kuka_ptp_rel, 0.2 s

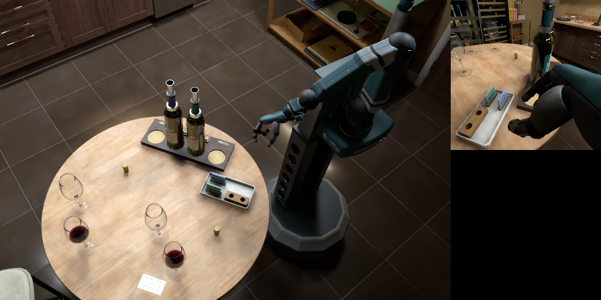R joints 105 -12 140 1 53, -19 -438 207, 36 -50 -78, -81 -58 0, 23, tips 15 20 125, 16 74 125, 6 44 74. Torso joints 677. Base. Camera 669 -1099 1451, -48 34 -81, 53 85 4

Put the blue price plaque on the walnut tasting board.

PTP_REL {A1 0.00, A2 4.82, A3 -2.13, A4 -2.69, A5 0.00}
GRIP(47.5)
SET_thumb({thumb_x -0.1, thumb_y -12.0, thumb_z 0.0})
SET_index({index_x -0.5, index_y 12.0, index_z 0.0})
